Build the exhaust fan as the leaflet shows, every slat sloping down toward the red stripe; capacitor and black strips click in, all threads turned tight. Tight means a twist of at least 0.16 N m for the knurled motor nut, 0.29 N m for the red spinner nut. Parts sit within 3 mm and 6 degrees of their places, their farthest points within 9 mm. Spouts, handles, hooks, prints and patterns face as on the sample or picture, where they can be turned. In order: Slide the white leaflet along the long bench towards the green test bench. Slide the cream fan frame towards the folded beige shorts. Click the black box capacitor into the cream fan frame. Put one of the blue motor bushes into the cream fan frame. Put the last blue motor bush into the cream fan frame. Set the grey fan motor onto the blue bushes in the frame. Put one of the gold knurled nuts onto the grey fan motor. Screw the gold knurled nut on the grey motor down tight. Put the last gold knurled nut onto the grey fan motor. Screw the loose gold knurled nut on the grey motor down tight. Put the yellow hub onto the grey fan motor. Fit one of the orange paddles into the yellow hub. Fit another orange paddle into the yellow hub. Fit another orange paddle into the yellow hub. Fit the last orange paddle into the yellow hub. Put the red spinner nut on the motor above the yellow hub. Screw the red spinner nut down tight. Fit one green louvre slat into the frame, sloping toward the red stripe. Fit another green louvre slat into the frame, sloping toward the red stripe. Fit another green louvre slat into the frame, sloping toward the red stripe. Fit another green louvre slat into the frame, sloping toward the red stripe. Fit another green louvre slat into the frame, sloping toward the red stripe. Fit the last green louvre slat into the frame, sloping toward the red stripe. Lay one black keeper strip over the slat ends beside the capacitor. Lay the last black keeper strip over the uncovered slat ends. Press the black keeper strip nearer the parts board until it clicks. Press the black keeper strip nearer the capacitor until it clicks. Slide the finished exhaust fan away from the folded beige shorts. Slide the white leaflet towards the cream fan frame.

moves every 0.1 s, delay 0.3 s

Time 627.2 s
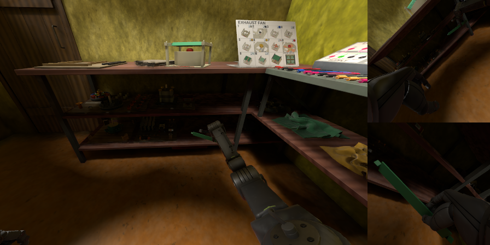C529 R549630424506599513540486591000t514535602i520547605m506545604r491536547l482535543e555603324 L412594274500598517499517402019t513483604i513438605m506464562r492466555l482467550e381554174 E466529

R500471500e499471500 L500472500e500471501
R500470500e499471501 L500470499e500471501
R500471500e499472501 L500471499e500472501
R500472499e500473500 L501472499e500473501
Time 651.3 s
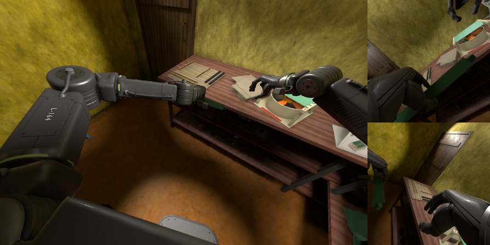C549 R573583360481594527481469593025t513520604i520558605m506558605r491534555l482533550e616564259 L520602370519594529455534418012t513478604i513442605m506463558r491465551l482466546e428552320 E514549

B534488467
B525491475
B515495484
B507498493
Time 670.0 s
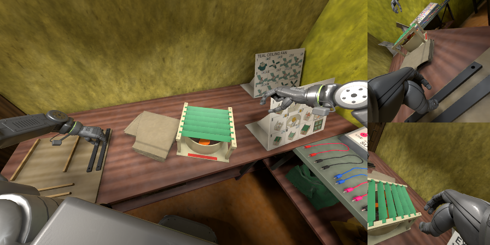C549 R577583339474594520453469583025t513520604i520558605m506558605r491534555l482533550e624565243 L393644337500600500402500482015t513480604i513441606m505464562r492467556l482467550e377559275 E514549

L500512499t500497500i500504500
L500508499t500495500i500506500
Lt500495500i500506500e502505501
Lt500496500i500506500
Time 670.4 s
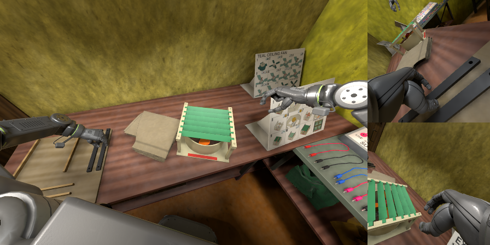C549 R577583339474594520453469583025t513520604i520558605m506558605r491534555l482533550e624565243 L393649337500600500402500482015t513480604i513441606m505464562r492467556l482467550e379559278 E514549

Lt500496500i500507500
Lt500498500i500505499
Lt500494498i501509497m500500498r500499498l500500498
Lt501492497m500500497r500500497l501500498
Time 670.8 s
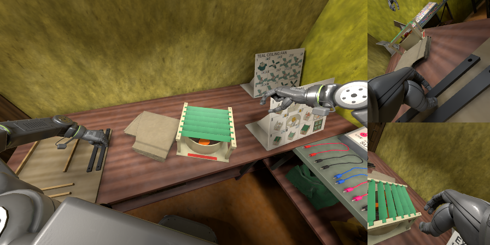C549 R577583339474594521453469582025t513520604i520558605m506558605r491534555l482533550e623565243 L393650337500600500402500482008t513475605i513445606m505464562r492467556l482467550e379561279 E514549

Lt501490498i502511497l501500498
Lm500500497r500500498l501500498
Lr500500498l500500498
L500499498m500500497r500500498l500500498
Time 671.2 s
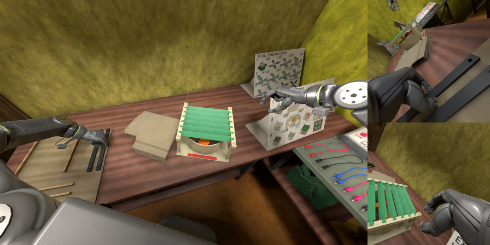C549 R577583339474594520453469582025t513520604i520558605m506558605r491534555l482533550e623565243 L393650337500600500402500482007t513475605i513447606m505463561r492466555l482467549e379561279 E514549

L500496498
L500491498m500500497r500500498l500499498
L500484499
L500481499
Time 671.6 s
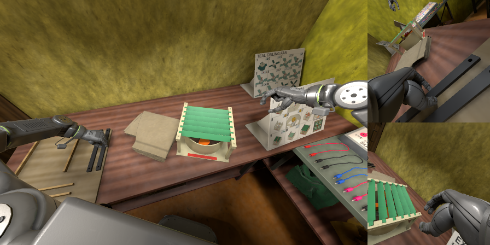C549 R577583339474594520453469582025t513520604i520558605m506558605r491534555l482533550e623565243 L393650337500600500402500482006t513474605i513447606m505463558r492466552l482467547e379561279 E514549

L501481499m500499499r500499499l500499499
L500486499
hold
hold
